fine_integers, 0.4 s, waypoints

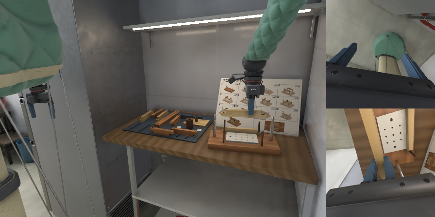R 480 -756 983, 0 0 -100, 100 -5 0, 17. L 365 228 965, 0 0 -100, 0 -100 0, 110. Base. Camera -425 -631 1265, 92 27 -28, 26 -96 -5
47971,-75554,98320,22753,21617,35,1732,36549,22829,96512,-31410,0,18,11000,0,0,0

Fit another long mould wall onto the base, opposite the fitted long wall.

47662,-75885,92746,22713,21657,30,34,36614,22802,96497,-31415,0,26,11000,-2,0,-3
